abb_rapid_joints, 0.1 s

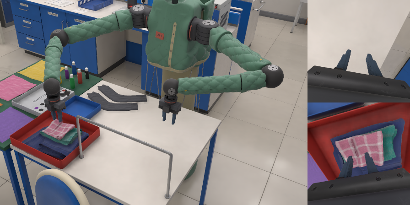R joints 75 45 -84 86 81 -83 42, 876 -291 111, 0 2 -100, 1 100 2, 33. L joints 86 61 -96 123 82 -83 62, 631 278 171, 0 0 -100, 0 100 0, 44. Torso joints 729. Base. Camera 1940 863 1242, -74 -38 -56, -48 87 4
T_ROB_R: MoveAbsJ [75.4,44.8,-84.1,86.1,80.6,-83.3,41.6], vmax, fine, tool0;
T_ROB_R: g_MoveTo 33.1;
T_ROB_L: MoveAbsJ [85.6,61.4,-96.1,123.4,82.5,-82.7,62.3], vmax, fine, tool0;
T_ROB_L: g_MoveTo 43.8;
Set_torso [729.0];
Set_base [0.0,0.0,0.0];

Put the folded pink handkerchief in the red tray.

T_ROB_R: MoveAbsJ [73.9,46.0,-83.2,86.8,81.8,-81.4,40.7], vmax, fine, tool0;
T_ROB_R: g_MoveTo 30.2;
